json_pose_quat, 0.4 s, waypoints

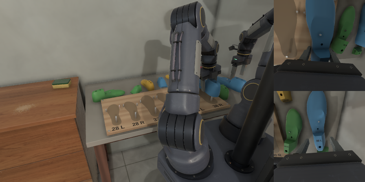R 336 -489 94, -1 0 -100, -4 -100 0, 73. L 321 -228 82, -3 -20 -98, -17 -96 21, 58. Base. Camera -195 458 499, 79 -38 -49, -45 -89 -3
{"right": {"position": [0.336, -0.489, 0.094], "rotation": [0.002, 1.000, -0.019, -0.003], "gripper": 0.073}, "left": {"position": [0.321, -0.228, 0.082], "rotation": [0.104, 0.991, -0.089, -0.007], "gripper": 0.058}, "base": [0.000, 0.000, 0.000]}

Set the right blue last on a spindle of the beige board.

{"right": {"position": [0.337, -0.488, 0.086], "rotation": [0.002, 1.000, -0.017, -0.001]}, "left": {"position": [0.321, -0.227, 0.081], "rotation": [0.104, 0.991, -0.089, -0.005], "gripper": 0.048}}
